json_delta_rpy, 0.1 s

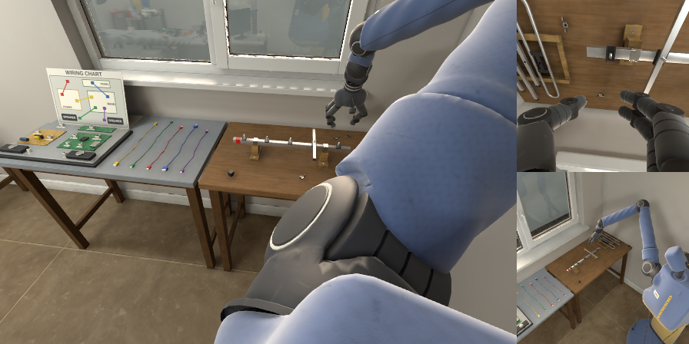R 187 -1042 173, 6 -38 -92, 95 29 -6, 56, tips 0 -40 177, 15 38 178, -15 39 178. Base. Head -63 40. Camera 88 -84 654, 35 -68 -64, -89 -45 0

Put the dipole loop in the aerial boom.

{"arm": {"position": {"x": -22.5, "y": -12.1, "z": -0.6}, "rotation": {"roll": -0.4, "pitch": 0.6, "yaw": 0.0}}}
